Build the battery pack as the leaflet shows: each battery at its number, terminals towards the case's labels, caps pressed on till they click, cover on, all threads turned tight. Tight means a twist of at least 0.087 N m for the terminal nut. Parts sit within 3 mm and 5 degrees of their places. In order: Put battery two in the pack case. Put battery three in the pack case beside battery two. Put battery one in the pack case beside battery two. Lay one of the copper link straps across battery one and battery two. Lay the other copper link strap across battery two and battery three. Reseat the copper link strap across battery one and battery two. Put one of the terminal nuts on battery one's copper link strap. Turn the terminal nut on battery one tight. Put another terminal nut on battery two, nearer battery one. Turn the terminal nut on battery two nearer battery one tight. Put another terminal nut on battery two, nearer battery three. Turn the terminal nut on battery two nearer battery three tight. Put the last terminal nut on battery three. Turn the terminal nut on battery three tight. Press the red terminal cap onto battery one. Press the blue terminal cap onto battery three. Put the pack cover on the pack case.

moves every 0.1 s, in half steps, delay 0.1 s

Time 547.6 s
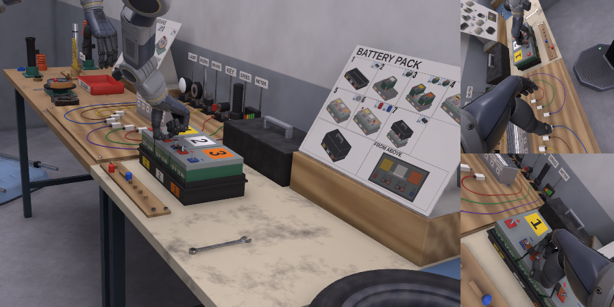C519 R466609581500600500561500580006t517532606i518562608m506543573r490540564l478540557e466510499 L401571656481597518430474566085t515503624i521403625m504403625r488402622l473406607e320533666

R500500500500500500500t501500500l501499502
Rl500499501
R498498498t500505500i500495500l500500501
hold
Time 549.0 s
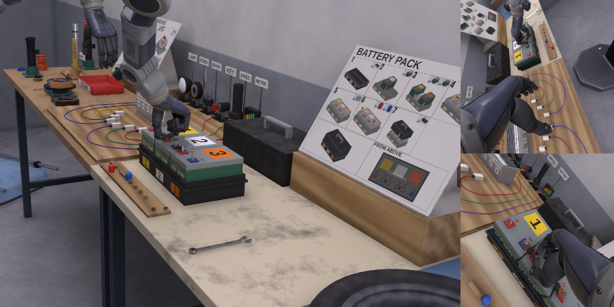C519 R467609581500600500561500579001t518535606i518559608m506543569r491541561l479540556e466510499 L401571656481597518430474566085t515503624i521403625m504403625r488402622l473406607e320533666

Rm500500497l500501498
Rm500500497r500501497l500501498
Rm500501498l500501498
Rm500501498l500501498
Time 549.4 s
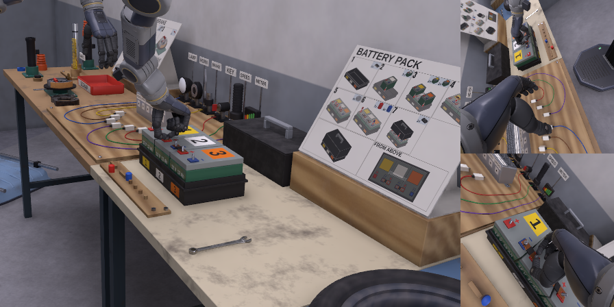C519 R467609581500600500561500579001t518535606i518559609m506543565r490541558l478541553e466510499 L401571656481597518430474566085t515503624i521403625m504403625r488402622l473406607e320533666

Rr500501499
Rm500501499r500502499
hold
hold
hold
hold
hold
hold
hold
hold
hold
Rt501520487
hold
hold
Ri505479484
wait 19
R496502499500500500500
R496504499500506500500
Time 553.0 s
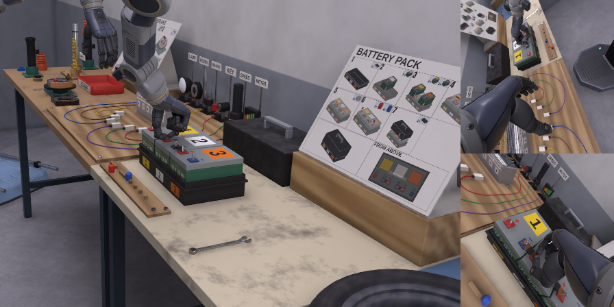C519 R467609581500600500561500579002t518535606i518559609m506545563r490543556l478542551e466510499 L401571656481597518430474566085t515503624i521403625m504403625r488402622l473406607e320533666

R496506499500518500500
R496506499500530502500
R496506499500538502500
R496504499500540500500
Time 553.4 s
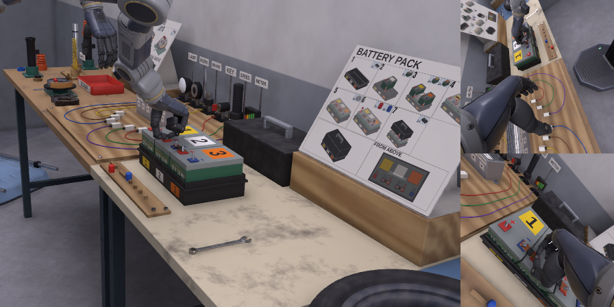C519 R466609581500600500574500567001t516536606i518558608m506545563r490543556l478542551e466514499 L401571656481597518430474566085t515503624i521403625m504403625r488402622l473406607e320533666

R498504498500540500500e494536521
R498504498498542500500
R498504498498542500500t505519488
R499504496500542500500e493532529
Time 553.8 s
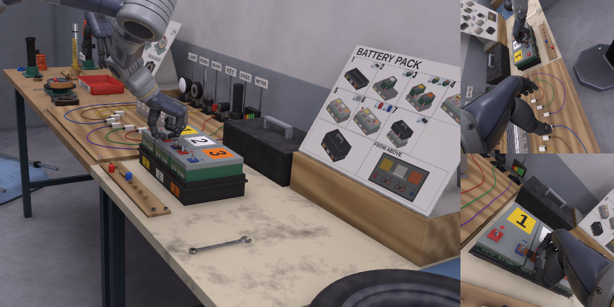C519 R466609581500600500593500538000t514536605i519557608m506545563r490543556l478542551e464523503 L401571657481597518430474566085t515503624i521403625m504403625r488402622l473406607e320533666

R498504498500544500500i504480486
R498504498498544500500
R498504498498542500500e491528533
R498504498500542500500
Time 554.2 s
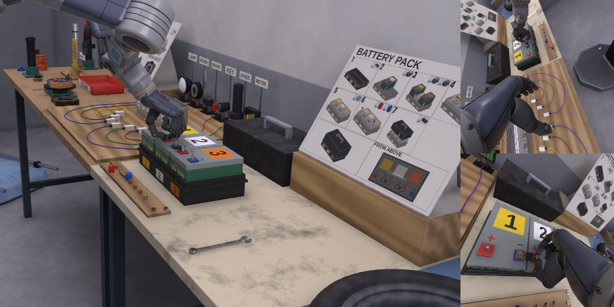C519 R466609581500600500599500511000t513536605i519557608m506545563r490543556l478542551e463528507 L401571657481597518430474566085t515503624i521403625m504403625r488402622l473406607e320533666

R496504497500536500500
Rt509520488i504481487
hold
R498504500
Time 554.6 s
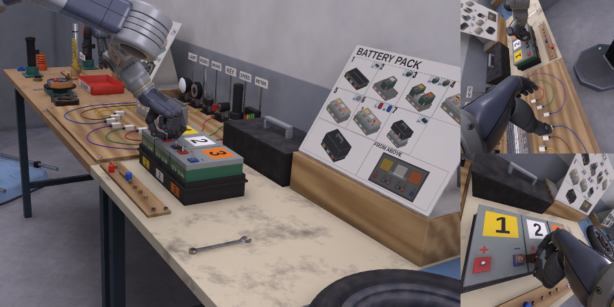C519 R466609580500600500600500491000t513536605i519556607m506545563r490543556l478542551e461533512 L401571657481597518430474566085t515503624i521403625m504403625r488402622l473406607e320532666

hold
Rt504512494i502489494
Rt500501500i500499500
Rt500499500i500501500
Rt500497500i500503500
Rt500495501i499504500
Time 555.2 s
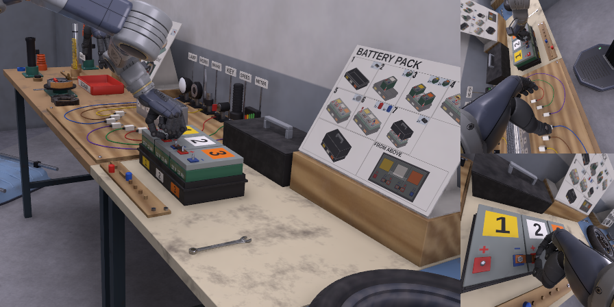C519 R466609580500600500600500491000t513536605i519557607m506545563r490543556l478542551e461533512 L401571657481597518430474566085t515503624i521403625m504403625r488402622l473406607e320532666

R498502500500502500500t500496500i499504500
Rt500496501i499504501
hold
R499500496t500497501
R499496496500498500500i500502501
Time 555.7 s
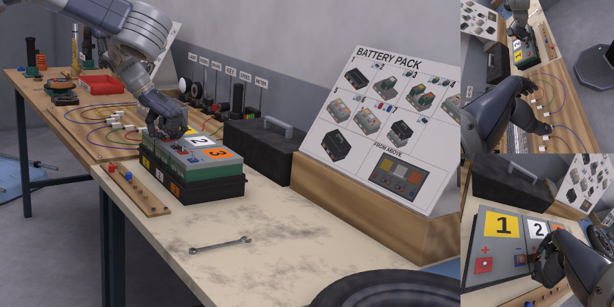C519 R466609581500600500600500490007t513531605i518561607m506545563r490543556l478542551e461533512 L401571657481597518430474566085t515503624i521403625m504403625r488402622l473406607e320532666

R500494498
R500494498t501501500i500501500m500500502r500499501l500499501
Rt503502500m500499505r500499502l500500503
Rm500500506r500498506l500499503
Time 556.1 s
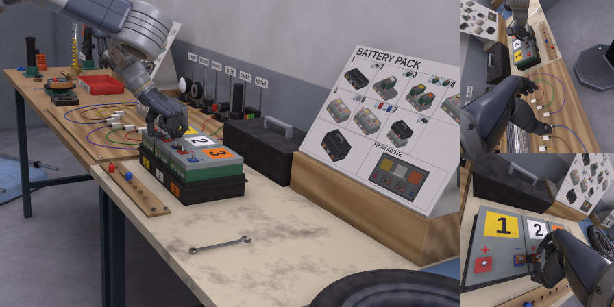C519 R466609581500600500600500491010t513529606i518563608m506545563r490543556l478541551e461532512 L401571657481597518430474566085t515503624i521403625m504403625r488402622l473406607e320532666

Rt503501500m500500506r500499504l501497504
Rm500500506r500497504l501498505
Rm500499505r500498503l500500503
R500500498r500499503l500501503
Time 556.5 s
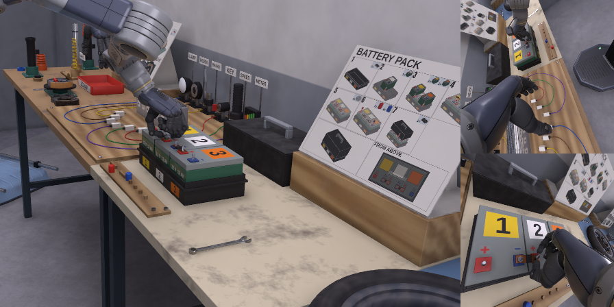C519 R466608581500600500600500491008t517531606i518563608m506544571r490540561l479539556e461532512 L401571657481597518430474566085t515503624i521403625m504403625r488402622l473406607e320532666

Rl500500502
hold
Rr500501502
hold
R501496496
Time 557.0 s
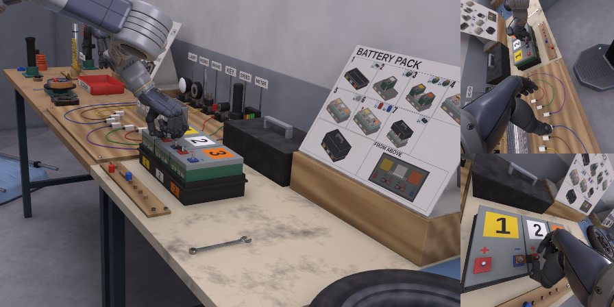C519 R466608581500600500600500491007t517531606i518563608m506543574r490540565l478539559e461532512 L401571657481597518430474566085t515503624i521403625m504403625r488402622l473406607e320532666

R501482496e506486501
R499466496500498500500e509480497
R499466480500482500500e511470467
R501476458500460500500e511458431
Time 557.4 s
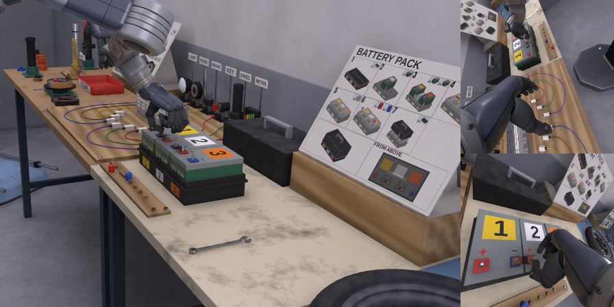C519 R466604580500600500600500494007t517531606i518563608m506543574r490540566l478539559e462530511 L401571657481597518430474566085t515503624i521403625m504403625r488402622l473406607e320533666

R500486439500444500500e506444400
R500494429500434500500e496432386
R498500425500428502500e484424386
R498500425500428502500e474418396
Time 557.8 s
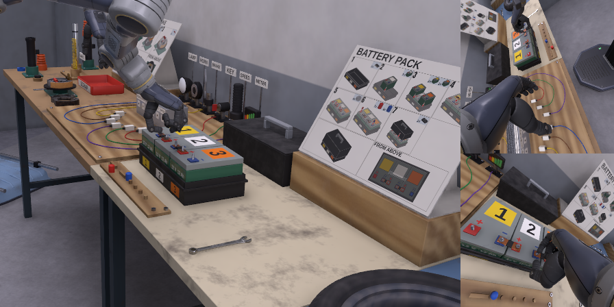C519 R467601567500600500593500537007t517531606i518563608m506543574r490540566l478539559e463518492 L401571656481597518430474566085t515503624i521403625m504403625r488402622l473406607e320533666

R498498425502428500500e468414414
R498500425502428500500
R498500425500428500500
R500498427500428500500
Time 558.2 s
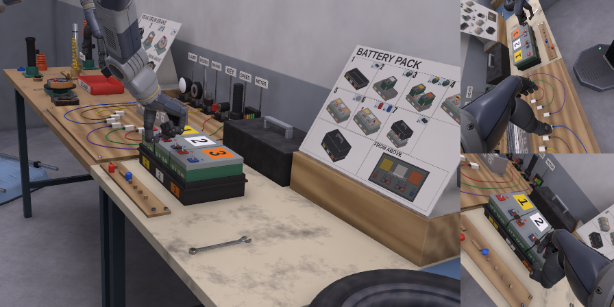C519 R466602550500600500559500580007t517531606i518563608m506543574r490540566l478539559e457500472 L401571656481597518430474566085t515503624i521403625m504403625r488402622l473406607e320533666

R500500427500428502500
R500502427500428502500
R501512431502428502500
R500526437502430500500e496526487
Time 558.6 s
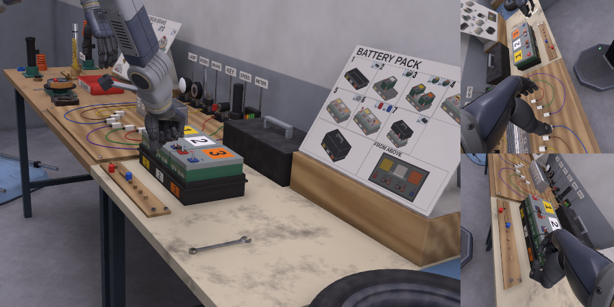C519 R466602534500600500508500600007t517531606i518563608m506543574r490540566l478539559e451488466 L401571656481597518430474566085t515503624i521403625m504403625r488402622l473406607e320533666

R498548453500436500500e502564488
R497570469498442502500e507592495
R498578486500454502500e509600508
R498576498500468500500e502594511
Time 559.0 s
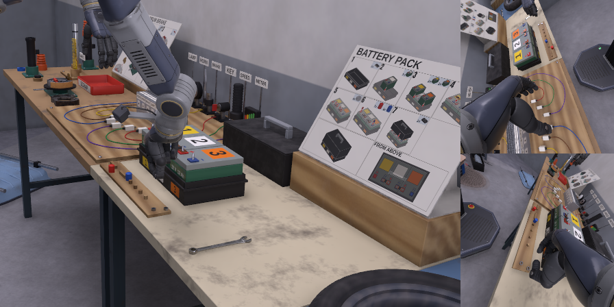C519 R466614525500600500462500592007t517531606i518563608m506543574r490540566l478539559e451501463 L401571656481597518430474566085t515503624i521403625m504403625r488402622l473406607e320533666

R498558502498478500500e498572510
R498536502498486500500e497550508
R498518500
hold
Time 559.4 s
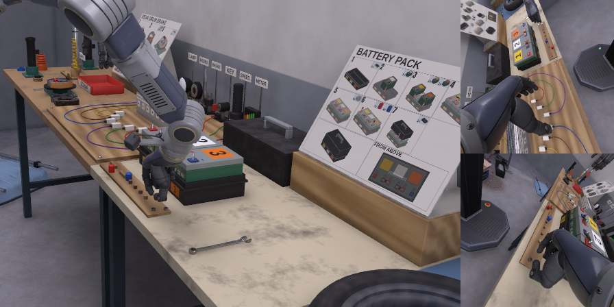C519 R466626525499600500448500586007t517531606i518563608m506543574r490540566l478539559e451517465 L401571656481597518430474566085t515503624i521403625m504403625r488402622l473406607e320533666

hold
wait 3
R498498502
hold
hold
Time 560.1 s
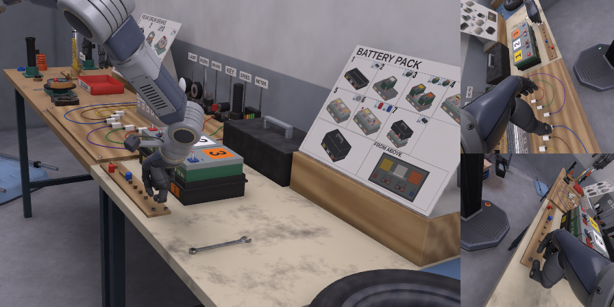C519 R466626525500600500449500586007t517531606i518563608m506543574r490540566l478539559e451518465 L401571656481597518430474566085t515503624i521403625m504403625r488402622l473406607e320533666

hold
R498512500e496520501
R498526502502498498500e488540500
R498528502e486542500
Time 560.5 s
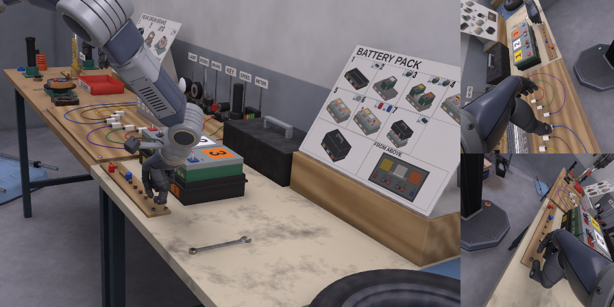C519 R466628525500600500449500586007t517531606i518563608m506543574r490540566l478539559e450519465 L401571656481597518430474566085t515503624i521403625m504403625r488402622l473406607e320533666

R498524500e489534502
R498518500e493526503
R498512502e493520503
R500506500
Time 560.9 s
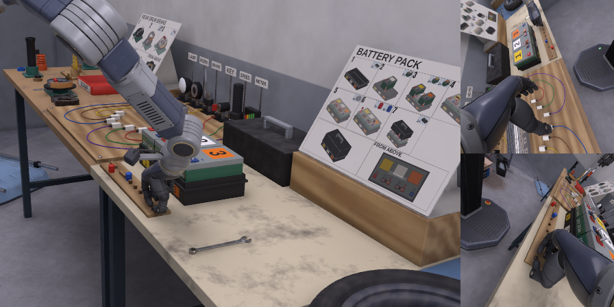C519 R466633525500600501448500585007t517531606i518563608m506543574r490540566l478539559e447527465 L401571656481597518430474566085t515503624i521403625m504403625r488402622l473406607e320533666

hold
Ri500500501
hold
Rt501504500i500497501
Ri500496500
Rt500504500i500496500
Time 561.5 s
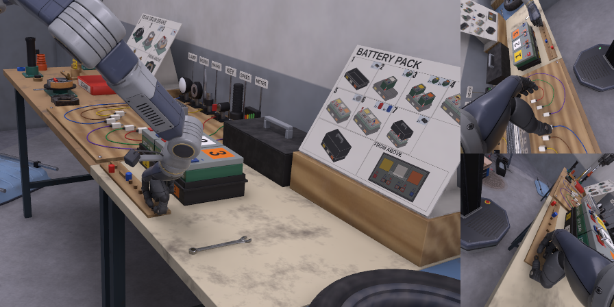C519 R466633526500600501448500585006t517532606i518562607m506543574r490540566l478539559e447528465 L401571656481597518430474566085t515503624i521403625m504403625r488402622l473406607e320533666

Ri500495500
Rt500502500
Ri500496500
Rt500497500i500495500
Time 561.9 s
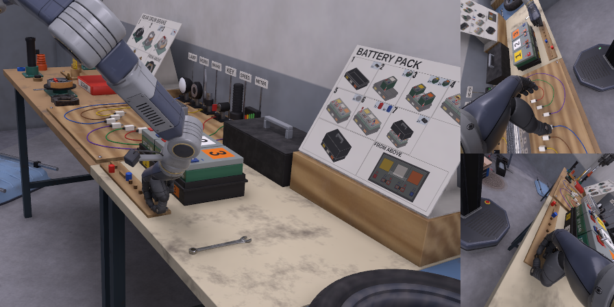C519 R466633526500600501448499585000t517536606i518559608m506543574r490540566l478539559e447528465 L401571657481597518430474566085t515503624i521403625m504403625r488402622l473406607e320533666

Rt500499499i500498499
Rt501502498i501497498m500500497r500500497l501500498
hold
R498500498t500503499i500497499m500500497l501501497
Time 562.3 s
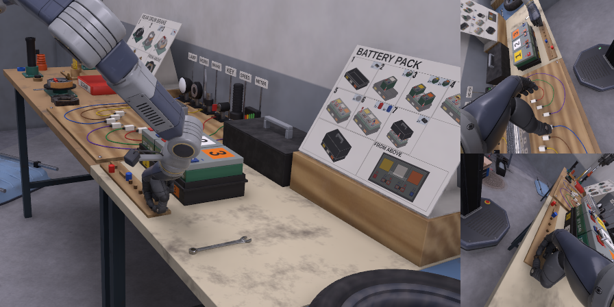C519 R466633526500600501448500585000t518535606i519557607m506543573r490540565l478539559e447528465 L401571657481597518430474566085t515503624i521403625m504403625r488402622l473406607e320533666

R498492498i500497499m500500497r500500497l501500497
R496482497m500500497
R494472497500496500500t500503499m500500497r500500497l500500498
R492464497500492500500i500497499m500500497r500500497l500500498
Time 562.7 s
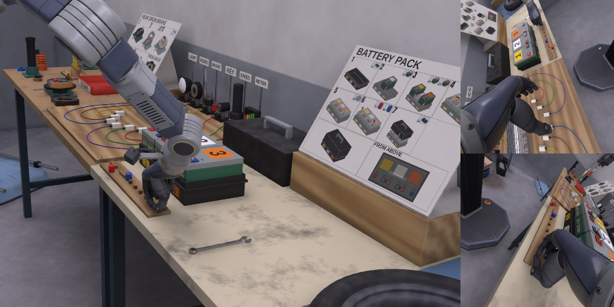C519 R466632525500600500448500585000t517536606i519556607m506544569r490540561l479539556e447526464 L401571656481597518430474566085t515503624i521403625m504403625r488402622l473406607e320533666

R489450494500484500500m500500497l500501498
R487436494500476500500r499501498
R490424496500466500500
R496420501500458500500m500501499l500501499
